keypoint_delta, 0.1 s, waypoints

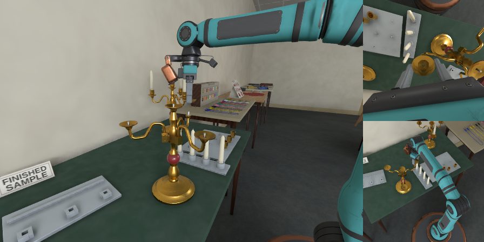R 31 97 648, -1 100 -4, -6 -4 -100, 54. Base. Camera 411, 0 28 96, 100 -1 0

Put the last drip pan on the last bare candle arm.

R499543498500500490501501509 B500500500
